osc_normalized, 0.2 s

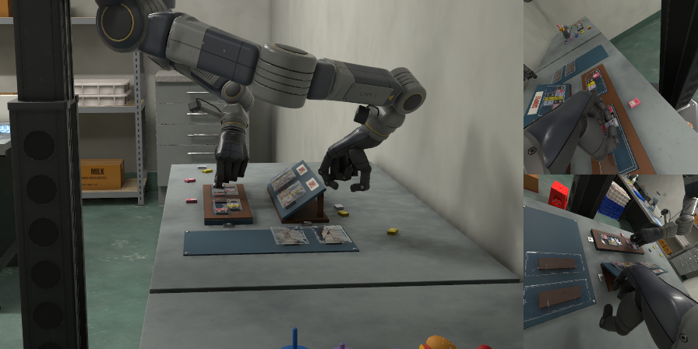R 482 -119 78, 0 0 -100, -73 68 0, 17, tips 17 25 106, 17 69 108, 7 44 74, -10 40 66, -21 39 60. L 238 182 28, -20 4 -98, -1 100 4, 4, tips 18 -33 106, 19 -59 108, 7 -45 64, -10 -42 58, -22 -41 53. Base. Camera 191 -1601 407, 8 98 -19, 100 -8 0

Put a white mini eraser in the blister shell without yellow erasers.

[0.000, 0.000, 0.000, 0.000, 0.000, 0.000, 0.66, 0.000, 0.000, 0.000, 0.000, 0.000, 0.000, 0.000, 0.000, 0.000, 0.000, 0.000, 0.000, 0.000, 0.000, 0.000, 0.006, -0.004, -0.027, 0.000, 0.000, 0.014, 1.00, 0.000, 0.000, 0.000, 0.000, 0.000, 0.000, 0.000, 0.000, 0.000, 0.000, 0.000, 0.000, 0.000, 0.000, 0.000, 0.000, 0.000, 0.000]
